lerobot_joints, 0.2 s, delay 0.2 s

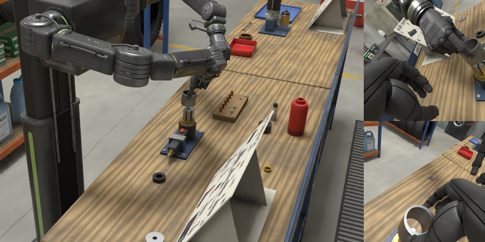R joints 87 4 -100 79 129 -63 -42, 379 135 174, -32 -13 -94, -35 94 0, 28, tips 13 12 104, 13 66 105, 5 38 53, -8 35 47, -18 35 43. L joints 89 95 -97 129 104 -40 -21, 399 278 216, 7 -16 -98, -67 72 -17, 20, tips 13 -23 105, 19 -56 106, 6 -56 106, -9 -34 55, -18 -33 50. Torso joints 791. Base. Camera 1070 -1224 920, -41 77 -49, 87 48 4
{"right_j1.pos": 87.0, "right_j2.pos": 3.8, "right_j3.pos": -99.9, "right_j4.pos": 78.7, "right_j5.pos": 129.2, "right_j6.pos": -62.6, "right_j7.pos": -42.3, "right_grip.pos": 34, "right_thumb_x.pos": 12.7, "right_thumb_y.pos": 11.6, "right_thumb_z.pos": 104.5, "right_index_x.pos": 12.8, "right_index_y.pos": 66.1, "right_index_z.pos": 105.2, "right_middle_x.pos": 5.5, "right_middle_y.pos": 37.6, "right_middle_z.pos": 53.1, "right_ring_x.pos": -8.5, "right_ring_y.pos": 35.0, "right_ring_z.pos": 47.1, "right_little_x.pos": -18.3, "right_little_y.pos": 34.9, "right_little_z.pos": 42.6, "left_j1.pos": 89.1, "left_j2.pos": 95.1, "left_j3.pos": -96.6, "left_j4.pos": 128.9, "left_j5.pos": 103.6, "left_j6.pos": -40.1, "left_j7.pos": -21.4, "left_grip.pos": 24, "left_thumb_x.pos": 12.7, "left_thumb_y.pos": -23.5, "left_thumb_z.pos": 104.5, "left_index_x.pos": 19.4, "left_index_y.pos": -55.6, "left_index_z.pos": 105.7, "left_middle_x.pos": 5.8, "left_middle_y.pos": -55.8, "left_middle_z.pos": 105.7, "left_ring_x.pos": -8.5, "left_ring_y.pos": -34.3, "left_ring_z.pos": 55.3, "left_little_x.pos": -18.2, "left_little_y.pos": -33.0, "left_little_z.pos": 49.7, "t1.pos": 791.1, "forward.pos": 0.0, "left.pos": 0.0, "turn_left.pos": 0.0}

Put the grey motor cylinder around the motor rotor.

{"right_j1.pos": 86.6, "right_j2.pos": 3.5, "right_j3.pos": -100.0, "right_j4.pos": 78.3, "right_j5.pos": 128.7, "right_j6.pos": -62.2, "right_j7.pos": -42.4, "right_grip.pos": 16, "right_thumb_x.pos": 13.6, "right_thumb_y.pos": 30.4, "right_thumb_z.pos": 100.4, "right_index_x.pos": 14.7, "right_index_y.pos": 47.5, "right_index_z.pos": 101.3, "right_middle_x.pos": 5.5, "right_middle_y.pos": 37.7, "right_middle_z.pos": 53.1, "right_ring_x.pos": -8.6, "right_ring_y.pos": 35.1, "right_ring_z.pos": 47.0, "right_little_x.pos": -18.0, "right_little_y.pos": 35.0, "right_little_z.pos": 42.5, "left_j1.pos": 89.0, "left_j2.pos": 95.2, "left_j3.pos": -96.7, "left_j4.pos": 128.8, "left_j5.pos": 103.7, "left_j6.pos": -40.0, "left_j7.pos": -21.6, "left_grip.pos": 24, "left_thumb_x.pos": 12.7, "left_thumb_y.pos": -22.9, "left_thumb_z.pos": 104.5, "left_index_x.pos": 19.4, "left_index_y.pos": -55.6, "left_index_z.pos": 105.7, "left_middle_x.pos": 5.8, "left_middle_y.pos": -55.8, "left_middle_z.pos": 105.7, "left_ring_x.pos": -8.6, "left_ring_y.pos": -34.5, "left_ring_z.pos": 55.3, "left_little_x.pos": -17.8, "left_little_y.pos": -33.0, "left_little_z.pos": 49.0, "t1.pos": 791.2, "forward.pos": 0.1, "left.pos": 0.1, "turn_left.pos": 0.0}
